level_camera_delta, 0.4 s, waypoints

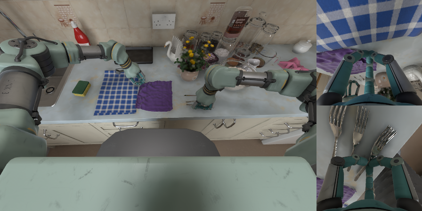R 225 564 313, 0 100 0, -5 0 -100, 2, tips 0 -13 132, 6 4 131, -6 4 131. L -104 552 487, 37 93 7, -36 8 93, 0, tips 0 5 148, 7 -4 147, -6 -2 148. Base. Head 0 60. Camera 1486, 0 87 50, 100 0 0

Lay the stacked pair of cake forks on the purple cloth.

R500489500500500500498t500504497i495496496m504496497 L500500500500500500557t500465472i460524459m542523454 B500500500
